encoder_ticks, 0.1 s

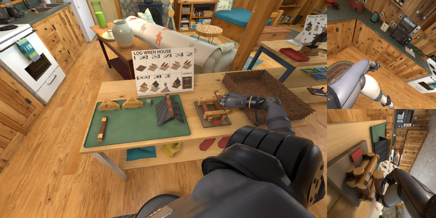R joints -33 36 60 91 107 -68 -132, 345 -650 100, 74 -34 -58, 48 87 10, 11, tips 15 28 124, 15 64 125, 7 45 62, -10 42 56, -22 41 51. L joints -37 100 77 129 63 -104 160, 485 384 507, 89 -7 -45, 6 -96 28, 96, tips 15 12 123, 21 -106 124, 4 -106 125, -13 -107 122, -28 -104 102. Torso joints 710. Base. Head -36 48. Camera 133 -76 622, 53 -37 -76, -58 -81 -1
1667,2455,2734,3084,3261,1279,551,11,15,28,124,15,64,125,7,45,62,-10,42,56,-22,41,51,1626,3190,2925,3520,2761,863,3863,96,15,12,123,21,-106,124,4,-106,125,-13,-107,122,-28,-104,102,710,0,0,2048,1642,2595

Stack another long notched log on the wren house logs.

1673,2450,2724,3074,3256,1278,529,0,16,44,120,17,50,121,7,45,63,-10,42,57,-21,41,52,1626,3189,2925,3521,2761,863,3863,96,15,12,123,21,-106,124,4,-106,125,-13,-107,122,-28,-104,102,710,0,0,2048,1642,2595
